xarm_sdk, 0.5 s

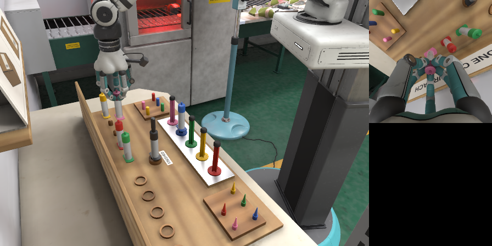R 706 91 166, 0 0 -100, 92 39 0, 16, tips 0 -17 145, 16 -5 145, 9 13 145, -9 13 145, -16 -5 145. Base. Camera 554 879 588, -7 -82 -56, -100 8 1
arm.set_servo_cartesian([705.8, 91.4, 166.1, 179.8, -0.2, 113.1])
arm.set_gripper_position(88)
arm.move_thumb(0.0, -17.0, 145.4)
arm.move_index(15.6, -4.9, 145.4)
arm.move_middle(9.2, 12.7, 145.1)
arm.move_ring(-9.4, 12.8, 144.9)
arm.move_little(-15.9, -4.7, 145.3)
base.move(0.0, 0.0, 0.0)

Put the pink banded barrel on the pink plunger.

arm.set_servo_cartesian([606.6, 70.3, 223.5, 179.9, -0.1, 113.1])
arm.set_gripper_position(8)
arm.move_thumb(0.0, 3.0, 132.4)
arm.move_index(-12.4, 3.2, 125.4)
arm.move_middle(-6.8, -9.3, 126.1)
arm.move_ring(6.6, -10.3, 125.9)
arm.move_little(12.1, 2.3, 125.3)
base.move(0.0, 0.1, 0.0)
